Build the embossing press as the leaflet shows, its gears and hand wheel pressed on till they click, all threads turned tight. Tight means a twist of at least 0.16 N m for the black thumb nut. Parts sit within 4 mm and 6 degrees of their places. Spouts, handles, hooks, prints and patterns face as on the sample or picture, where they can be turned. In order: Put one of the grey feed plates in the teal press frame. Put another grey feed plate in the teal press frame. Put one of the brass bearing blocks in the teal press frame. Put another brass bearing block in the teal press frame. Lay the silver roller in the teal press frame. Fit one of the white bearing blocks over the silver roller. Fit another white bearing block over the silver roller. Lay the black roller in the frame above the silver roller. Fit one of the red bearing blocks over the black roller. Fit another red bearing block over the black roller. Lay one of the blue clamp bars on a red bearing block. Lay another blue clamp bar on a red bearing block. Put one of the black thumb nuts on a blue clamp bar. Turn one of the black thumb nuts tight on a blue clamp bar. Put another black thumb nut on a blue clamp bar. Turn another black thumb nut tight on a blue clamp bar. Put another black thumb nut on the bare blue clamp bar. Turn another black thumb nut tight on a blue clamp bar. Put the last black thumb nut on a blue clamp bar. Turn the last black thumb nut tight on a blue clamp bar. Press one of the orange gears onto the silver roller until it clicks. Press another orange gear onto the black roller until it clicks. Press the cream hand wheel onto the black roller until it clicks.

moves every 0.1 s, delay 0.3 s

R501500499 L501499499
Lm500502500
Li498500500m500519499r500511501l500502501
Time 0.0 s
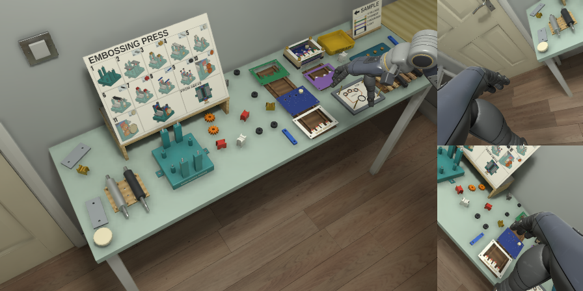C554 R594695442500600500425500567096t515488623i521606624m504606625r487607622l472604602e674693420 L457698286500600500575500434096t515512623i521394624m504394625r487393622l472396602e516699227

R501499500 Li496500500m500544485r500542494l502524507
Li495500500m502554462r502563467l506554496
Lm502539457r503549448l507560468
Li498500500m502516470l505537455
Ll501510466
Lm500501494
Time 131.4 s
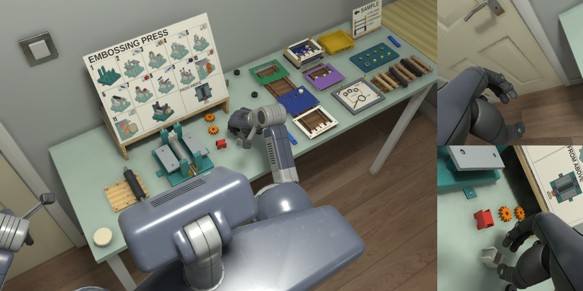C554 R520763459514597520417500556025t515527624i523567625m507567625r490541566l478539559e557754376 L376728351500600500578500437037t515480624i524428625m506427625r490460566l479461559e372700263

Re529479503
Re528476504
Re527473504
Re526470505
Re525467506
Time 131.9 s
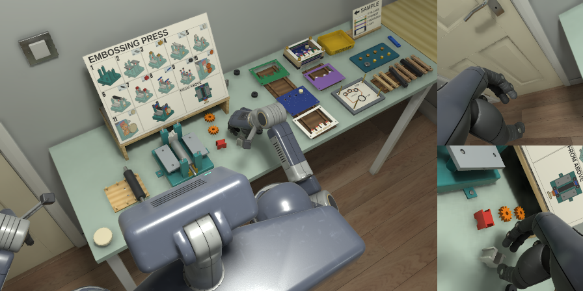C554 R520763459514597520417500556025t515527624i523567625m507567625r490541566l478539559e573745377 L376728351500600500578500437037t515480624i524428625m506427625r490460566l479461559e372700263

Re522465507
Re518466506
hold
hold
hold
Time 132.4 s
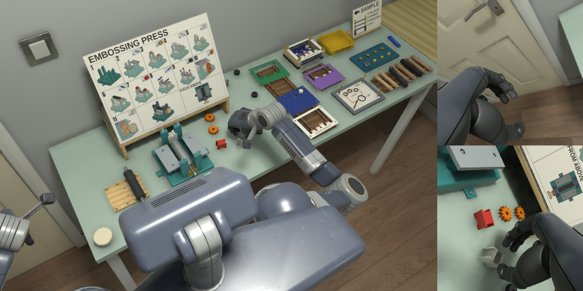C554 R520763459514597520417500556025t515527624i523567625m507567625r490541566l478539559e587727380 L376728351500600500578500437037t515480624i524428625m506427625r490460566l479461559e372700263

hold
R501503499t500496500i500504500m500504500
R501508499500499500500e500501499
R501512499
R501514499
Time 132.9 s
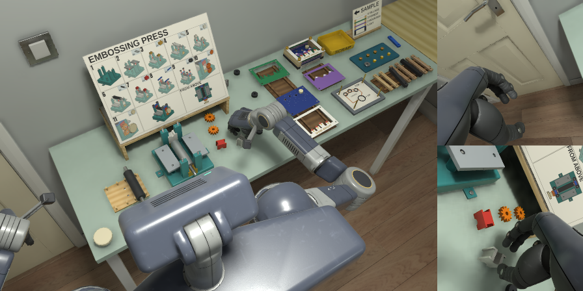C554 R520763459514597520417500556025t515527624i523567625m507567625r490541566l478539559e589723380 L376728351500600500578500437037t515480624i524428625m506427625r490460566l479461559e372700263

R500512499
R500508499
R500504499
hold
hold
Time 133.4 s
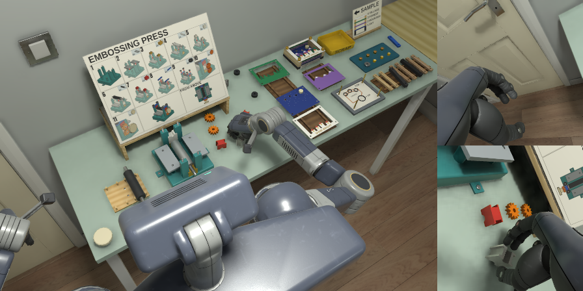C554 R521769459514597520416500555033t515523624i523571625m507571625r490541566l478539559e589725379 L376728351500600500578500437037t515480624i524428625m506427625r490460566l479461559e372700263

hold
Rt500506500i500496500m500496500
hold
Rt500506500i500496500m500495500
Rt500505500i500496500m500495500
Rt500504500i500496500m500495500
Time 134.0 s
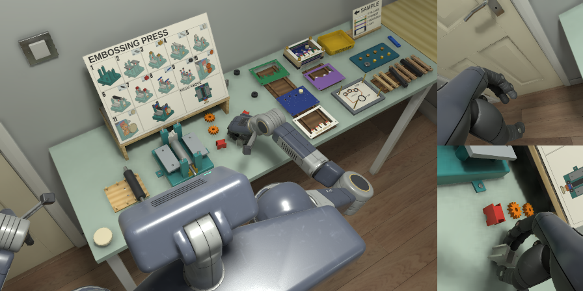C554 R521771459513597520416500555028t515526625i523569625m507569625r490541566l478539559e588726379 L376728351500600500578500437037t515480624i524428625m506427625r490460566l479461559e372700263

Rt500504500i500496500m500495500
Rt500500499i500495500m500501500
Rt501506498i500498499m499498499
Rt502515495i499496498m499494497r500500497l500501498
Rt502523492i499492497m499490496l501500497
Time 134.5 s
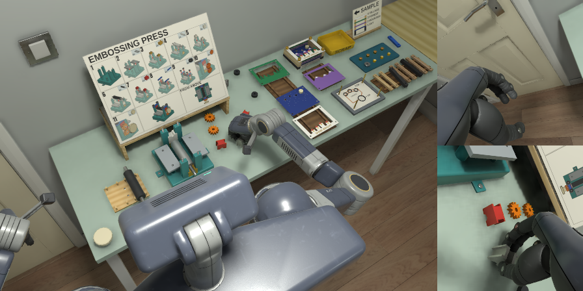C554 R521771459513597520416500555018t515530625i524564625m507563626r490541566l478539559e588726379 L376728351500600500578500437037t515480624i524428625m506427625r490460566l479461559e372700263

Rt502522492i498490497m500489496r500500497l501501497
Rr500500497l501501498
Ri498489497r500500497l501500498
Rr500500497l500500498
Rr500500497l500500498
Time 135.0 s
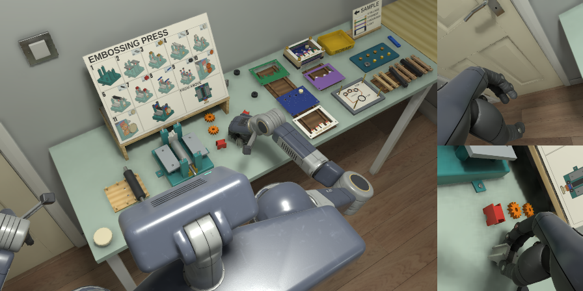C554 R521771459514597520416500555015t515533624i523564625m507563625r490541563l479540556e588726379 L376728351500600500578500437037t515480624i524428625m506427625r490460566l479461559e372700263

R501499499
R501497499r500501497l500501498
R500492499
R498484498
R494475494500502500500r499501499l500501499
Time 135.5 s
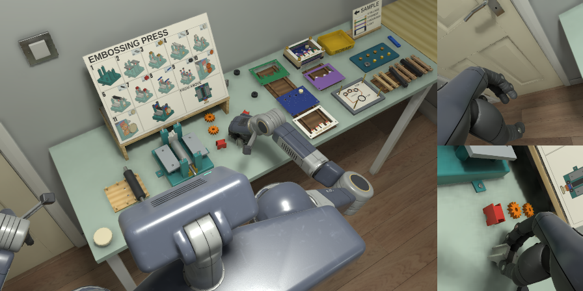C554 R521771459514597520416500555015t515533624i523563625m507563625r490540559l479540553e588726379 L376728351500600500578500437037t515480624i524428625m506427625r490460566l479461559e372700263

R488468489500504500500e503486508
R480465482500506500500e500485512
R471463476500508500500e495485518
R465464471500510500500e488484524
R461466468500512500500e482483530
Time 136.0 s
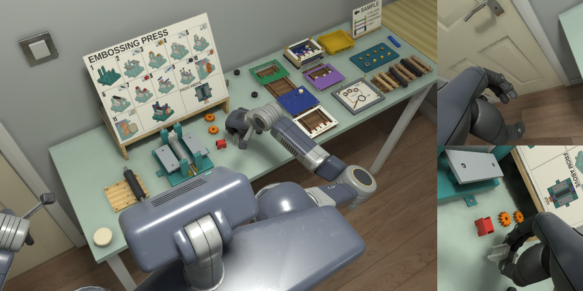C554 R517759455514597520419500558015t515533624i523563625m507563625r490542556l478542551e589722381 L376728351500600500578500437037t515480624i524428625m506427625r490460566l479461559e372700263

R459468466500513500500e471481537
R459469466500513500500e464479540
R461470467500512500500e457477539
R463474469499511500500e452478535
R468484473499510500500e454482528
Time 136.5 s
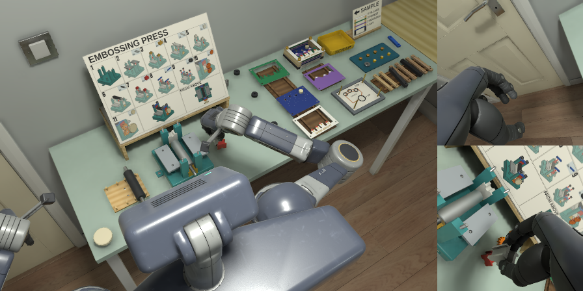C554 R496740439518597517433500574015t515533624i523563625m507563625r490542556l478542551e581712395 L376728351500600500578500437037t515480624i524428625m506427625r490460566l479461559e372700263

R476497479500508500500e465491518
R485509486500505500500t501520493m499489495r500501499
R493518493
R498519497
R500514499
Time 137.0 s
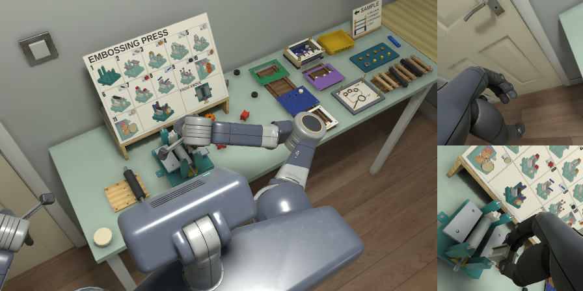C554 R479732425521597514447499585015t515533624i523563625m507563625r490542556l478542551e558703411 L376728351500600500578500437037t515480624i524428625m506427625r490460566l479461559e372700263

R501508499
hold
hold
hold
R501501500501500501500
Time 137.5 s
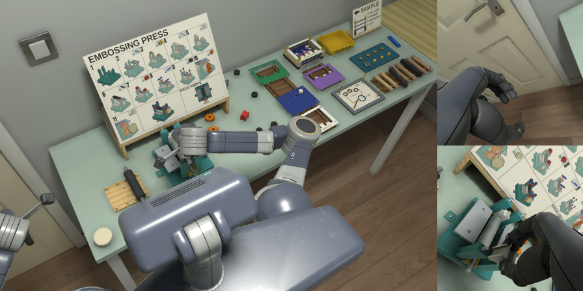C554 R478739424521597513448500585015t515532624i523563625m507563625r490543556l478542551e556707411 L376728351500600500578500437037t515480624i524428625m506427625r490460566l479461559e372700263

R501502500501500502500
R502503500502500502500
R502504500502499502500
R501504500
R501504499
R501504499
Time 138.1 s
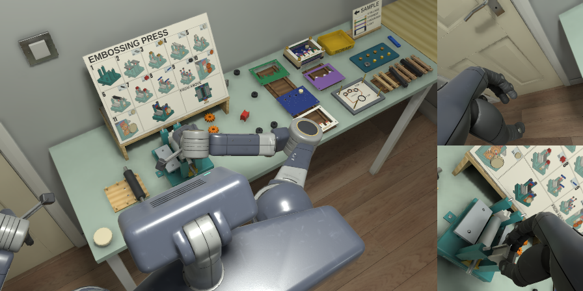C554 R478741424519597515448497585015t515532624i523563625m507563625r490543556l478542551e557708411 L376728351500600500578500437037t515480624i524428625m506427625r490460566l479461559e372700263

hold
hold
R501500499
hold
hold
R500502500t501518494i500491497m499490496
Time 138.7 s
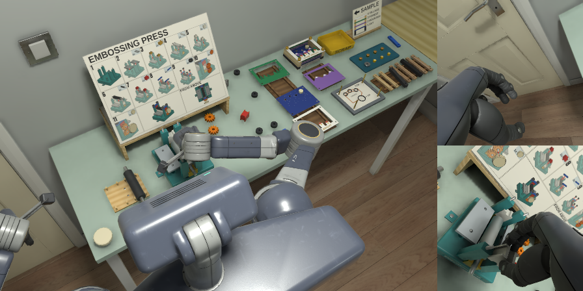C554 R478742424518597515447496585015t515532624i523563625m507563625r490543556l478542551e559710410 L376728351500600500578500437037t515480624i524428625m506427625r490460566l479461559e372700263

R500506500t501516495i500492497m499491496e502499500
R501512499499500499500t500514496i499493498m499492497
R501517500t500513496i499494498m500493497
R500521500499500499500t500512496i499495498
R501521500498500499500t501512497m500494497
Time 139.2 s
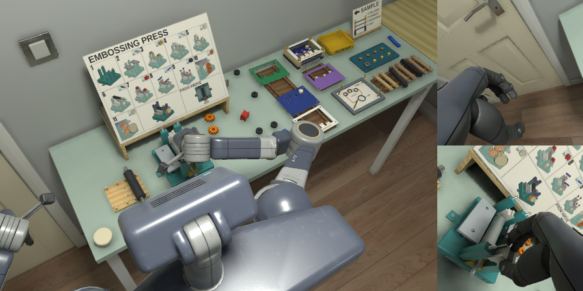C554 R478745424518597515447497585016t515532624i524563625m506563625r490543556l478542551e559710410 L376728351500600500578500437037t515480624i524428625m506427625r490460566l479461559e372700263

R501518500t501511497
R501514499i500496499
R501508499m500495498
R501503499
R501501500t500511497
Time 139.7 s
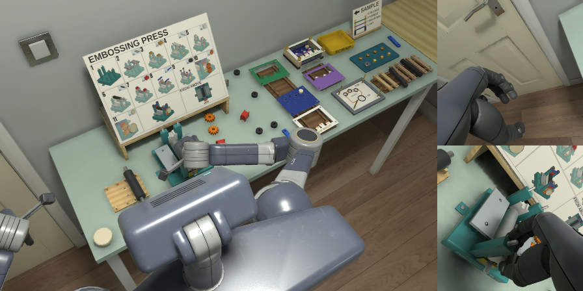C554 R478755424520597513447500585016t515531624i524563625m506562624r490543556l478542551e559714408 L376728351500600500578500437037t515480624i524428625m506427625r490460566l479461559e372700263

hold
Ri499496499
hold
Rt500508498i499497499m499496499
Rt500503500i500499500m500499500
Rt500499500i500501500m500501500
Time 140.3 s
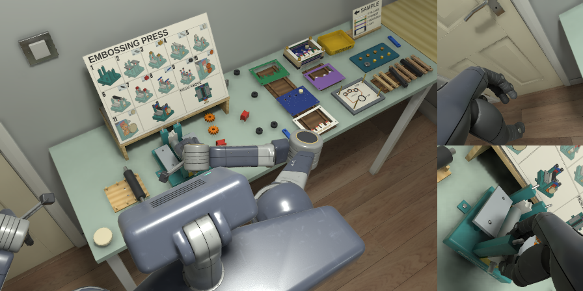C554 R478757424520597513447500585016t514531624i524563625m507563625r490543556l478542551e560716407 L376728351500600500578500437037t515480624i524428625m506427625r490460566l479461559e372700263

Rt500498500i501502500m500502500
Rt500497500i500503500m500503500
Rt500496500i500504500m500504500
Rt500489500i500510500m500510500r500499504l501498503
Rr500499503l500499503
Rr500498506l501498506
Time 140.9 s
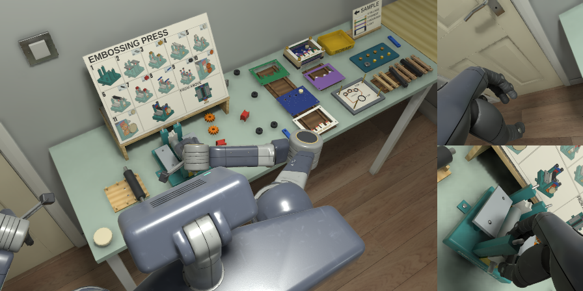C554 R478757424520597513447500585021t514529624i524565625m506565625r490543556l478542551e560716407 L376728351500600500578500437037t515480624i524428625m506427625r490460566l479461559e372700263

R501500499t501498500r500499504l500499505
Rm500501500
Rr500500502l500500504
Rr500500502l501500505
Rr500500502l501500505
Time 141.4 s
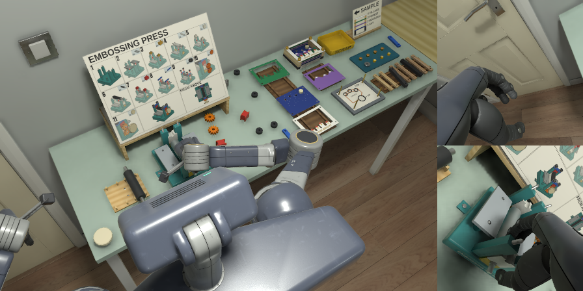C554 R478757424520597513447499585042t514518624i524575625m506575625r490541562l479539556e559716407 L376728351500600500578500437037t515480624i524428625m506427625r490460566l479461559e372700263

Rr500500502l501500505
R501501500499500500500
R501499500r500500501
R501493501
R500485500e499490504
R498476497499497501500l500500499
R494471495499493501500
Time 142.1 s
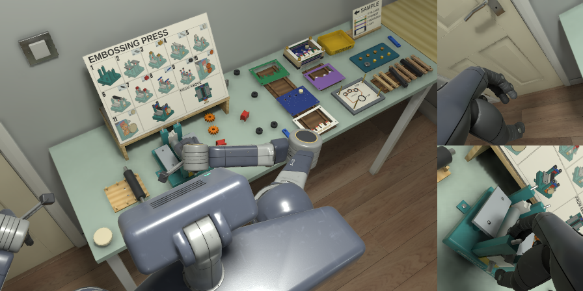C554 R478756424521597513447500585042t515518625i524575625m506576625r490541566l479539562e559715408 L376728351500600500578500437037t515480624i524428625m506427625r490460566l479461559e372700263

R487473492499487502500l500500498
R479478489499482502500
R471486485497477503500l500500498e491495504
R466494483496473503500e489500503
R463498482496471503500e486503503
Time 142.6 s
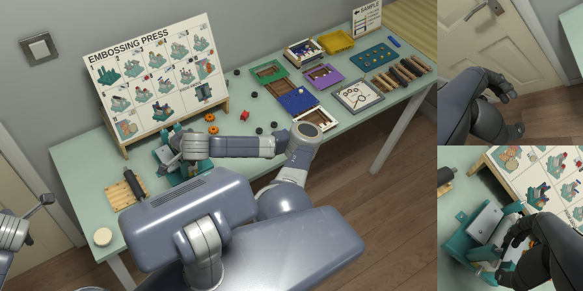C554 R474744422517598514438500579042t515518625i524575625m506576625r490541566l479539562e558710410 L376728351500600500578500437037t515480624i524428625m506427625r490460566l479461559e372700263

R462499481496470503500e483503504
R462500481496470503500e479503504
R462501482495471502500
R465505487495471501500
R470511493495470501500
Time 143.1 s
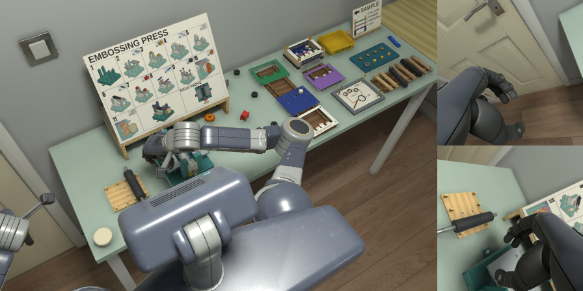C554 R455740413506599513408501538042t515518625i524575625m506576625r490540566l478539560e551709412 L376728351500600500578500437037t515480624i524428625m506427625r490460566l479461559e372700263

R476519500495470500500
R481526506496471500500
R487531510497475500500
R492533512497479500500e480511496
R496529510498485500500
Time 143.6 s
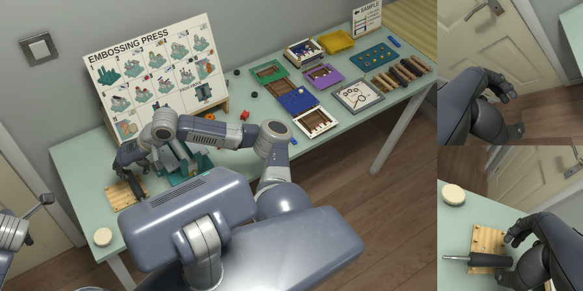C554 R436745408500600505402501483042t515518625i524575625m506576625r490540566l478539560e537713413 L376728351500600500578500437037t515480624i524428625m506427625r490460566l479461559e372700263

R498522506500491500500
R500514502500496500500
R501508500
R502503500
R502500500501500500500
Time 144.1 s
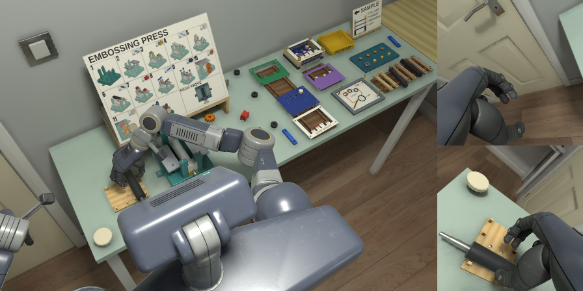C554 R431761413500600500413500450042t515518625i524575625m506576625r490540566l478539560e527719411 L376728351500600500578500437037t515480624i524428625m506427625r490460566l479461559e372700262

hold
hold
hold
R501502499
R501505499
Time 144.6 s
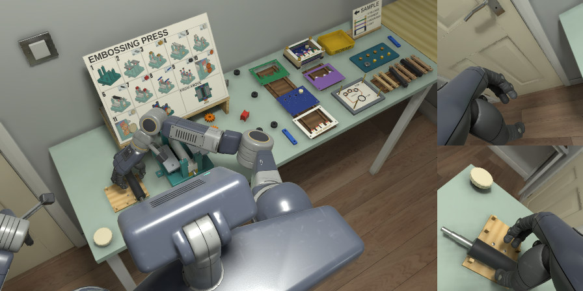C554 R431763413500600500414500449042t515518625i524575625m506576625r490540566l478539560e526720411 L376728351500600500578500437037t515480624i524428625m506427625r490460566l479461559e372700262

R502509499
R502512500501499501500
R502513500
R501511500
R501508499
R501505499
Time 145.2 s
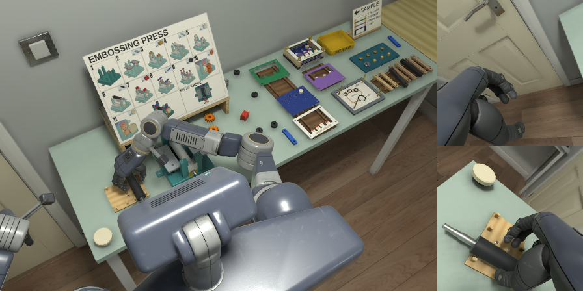C554 R431767413500600500414500449042t515518625i524575625m506576625r490540566l478539560e527722410 L376728351500600500578500437037t515480624i524428625m506427625r490460566l479461559e372700262

hold
R501500500
hold
hold
Rt500505500i499497501m500496501
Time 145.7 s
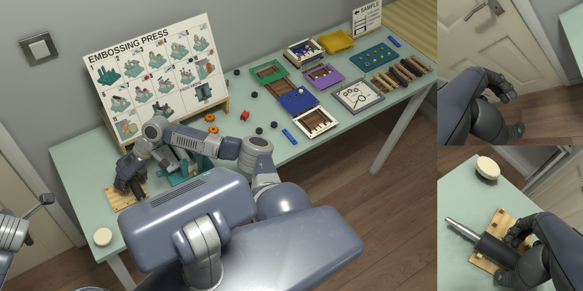C554 R431772413499600501414500449042t515518625i524575625m506576625r490540566l478539560e527724409 L376728351500600500578500437037t515480624i524428625m506427625r490460566l479461559e372700262

Ri499496501
Rt500505500i500495500m500495500
Rt500505500i500493500m500494500
Rt500504500i500494500m500494500
Rt500505500i500499500m500494500
Rt500509498i499495499m500496498r500500499l501500499
Rt501519494i499491497m499493496r500500497l501500497
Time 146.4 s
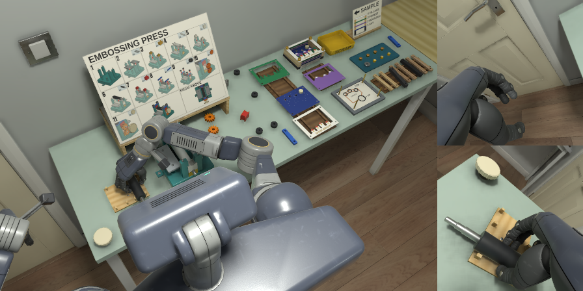C554 R431771413499600501414500449029t515524625i524569626m506569626r490540566l478539560e527724409 L376728351500600500578500437037t515480624i524428625m506427625r490460566l479461559e372700262

Rt502526491i498487496m499488495
Rm499488495r500500497l501500497
R501499499t502525492i499486496m500487495r500500497l501501497
hold
Rr500500497l500500498
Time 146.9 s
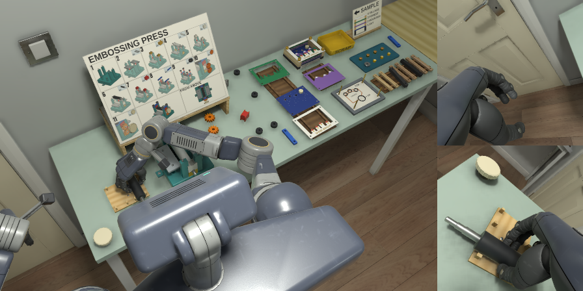C554 R432772413500600501414500449026t515527624i523568626m506568625r490540563l479539557e527724409 L376728351500600500578500437037t515480624i524428625m506427625r490460566l479461559e372700263

Ri498486496l500500498
R501498499t503525492r500501497l500500498
R501496500
R503489501l500501498e501492503
R507480503r499501498
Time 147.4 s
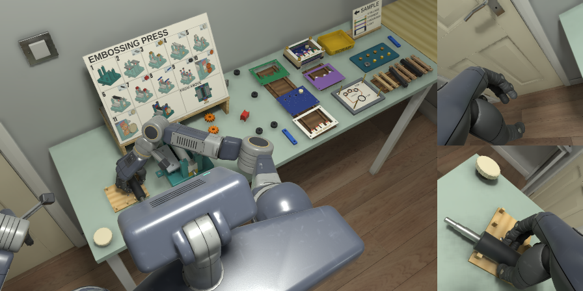C554 R432772413500600501414500449026t515527624i524567626m507568625r490540559l479540553e527724409 L376728351500600500578500437037t515480624i524428625m506427625r490460566l479461559e372700262

R515472508
R522466513
R530462520r500502499l500501500
R536461523e522482507
R539461525e523480506
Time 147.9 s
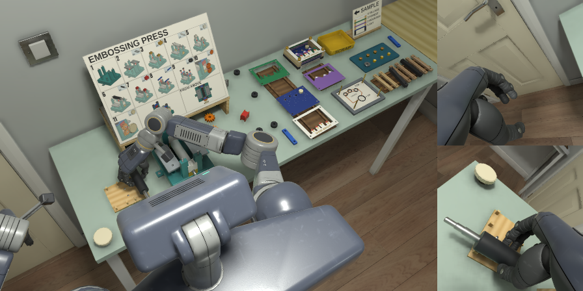C554 R436762416499600501414500449026t515527624i524567626m507568625r490542556l478541551e529721410 L376728351500600500578500437037t515480624i524428625m506427625r490460566l479461559e372700262

R539461525499500500500e521481504
R539463525e518481503
R537467524e516482502
R532479520e512488501
R525494516500500499500e509496499
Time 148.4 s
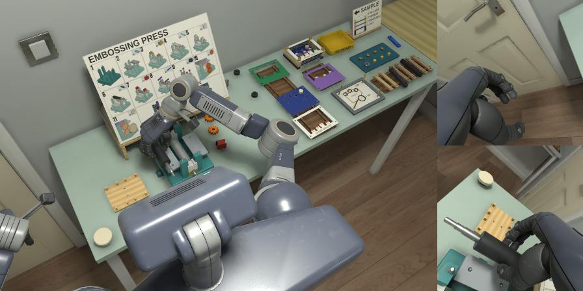C554 R455742429499600500414499449026t515527624i524567626m507568625r490543556l478542551e542712413 L376728351500600500578500437037t515480624i524428625m506427625r490460566l479461559e372700262

R516512510e505505498
R509526505e504512496
R504531501e502514496
R502528500
R501520499
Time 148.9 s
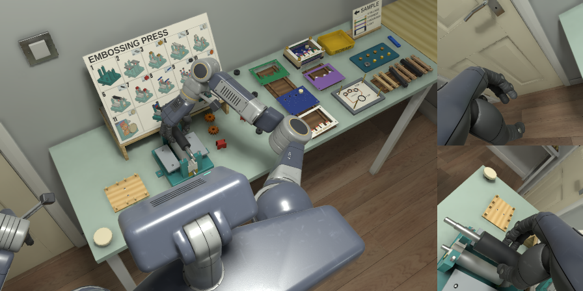C554 R469739438500600500414500449026t515527624i524567626m507568625r490543556l478542551e549708413 L376728351500600500578500437037t515480624i524428625m506427625r490460566l479461559e372700262

R501512498
hold
R500500499
hold
hold
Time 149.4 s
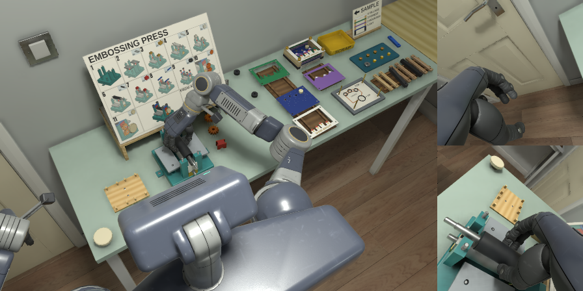C554 R470751438500600500414500449026t515527624i524567626m507568625r490543556l478542551e551715411 L376728351500600500578500437037t515480624i524428625m506427625r490460566l479461559e372700262

R501499499
R501501499
R501504499
R501505499
R500504499
R500503500
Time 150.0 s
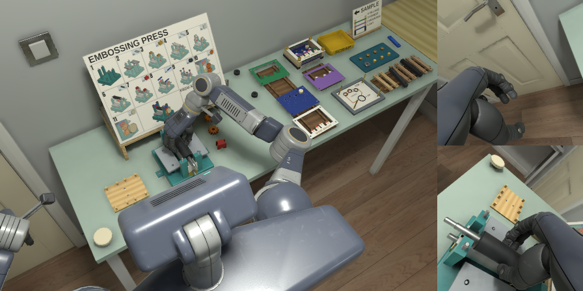C554 R469752438500600500414500449026t515527624i524567626m507568625r490543556l478542551e550715410 L376728351500600500578500437037t515480624i524428625m506427625r490460566l479461559e372700262

hold
R501499499
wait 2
R501499499t503519494i498489497m499490496
Rt501507499i499496499m500497499
Rt500499500i500501500m500501500
